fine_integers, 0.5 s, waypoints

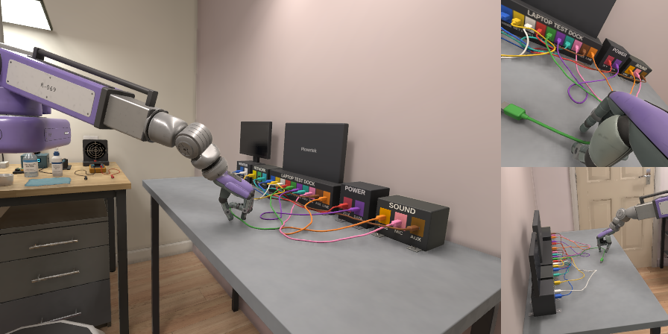R 624 -271 20, 4 17 -98, 98 -21 0, 3, tips 15 31 122, 15 65 123, 6 35 82, -8 30 74, -19 32 68. Base. Camera 419 -914 248, 34 93 -14, 94 -34 5
62450,-27106,2048,-23494,-18993,-2105,348,1467,3116,12199,1549,6465,12255,641,3463,8158,-811,3010,7385,-1855,3150,6803,0,0,0

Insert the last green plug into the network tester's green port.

62490,-25848,3825,-23158,-19198,-2015,668,1473,2919,12159,1522,6577,12298,640,3614,8707,-919,3151,7821,-1836,3276,7081,3,-5,0
